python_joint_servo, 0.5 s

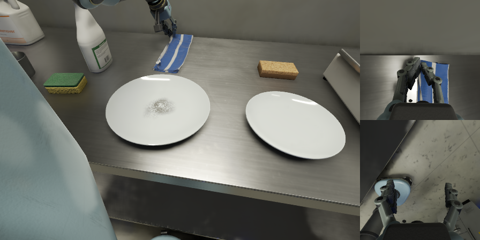R joints 22 20 71 19 -94 -7, 485 -406 814, 0 0 -100, 0 -100 0, 104. L joints 41 46 32 47 -51 1, 555 739 926, 53 19 -83, 63 -74 23, 2. Torso joints 537. Camera 117 65 1214, 39 55 -73, 82 -58 0
right.servo_j([0.391, 0.353, 1.239, 0.327, -1.636, -0.114])
right.gripper.move(0.104)
left.servo_j([0.709, 0.807, 0.556, 0.819, -0.897, 0.023])
left.gripper.move(0.002)
torso.move(0.537)

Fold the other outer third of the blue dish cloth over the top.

left.servo_j([0.685, 0.787, 0.642, 0.630, -0.932, 0.122])
left.gripper.move(0.022)
